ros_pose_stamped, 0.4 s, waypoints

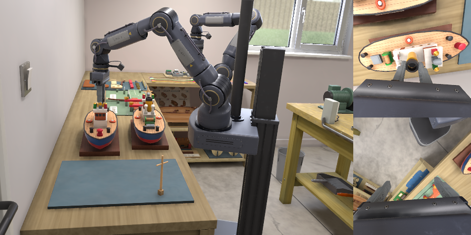R 228 -421 324, 0 1 -100, 43 90 1, 110. L 560 170 197, 0 0 -100, -9 100 0, 30. Base. Camera 4 1571 563, 15 -95 -28, -98 -17 6
right_pose: {position: {x: 0.2278, y: -0.4210, z: 0.3242}, orientation: {x: 0.219, y: 0.976, z: 0.003, w: 0.000}}
right_gripper: {position: 0.1100}
left_pose: {position: {x: 0.5598, y: 0.1700, z: 0.1970}, orientation: {x: -0.046, y: 0.999, z: 0.002, w: 0.001}}
left_gripper: {position: 0.0299}
base: {forward: 0.0000, left: 0.0000, turn_left: 0.000}

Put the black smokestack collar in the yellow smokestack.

right_pose: {position: {x: 0.2275, y: -0.4211, z: 0.3242}, orientation: {x: 0.219, y: 0.976, z: 0.003, w: 0.000}}
left_pose: {position: {x: 0.5595, y: 0.1705, z: 0.1866}, orientation: {x: -0.046, y: 0.999, z: -0.002, w: 0.000}}
left_gripper: {position: 0.0012}
base: {forward: 0.0002, left: 0.0000, turn_left: 0.000}
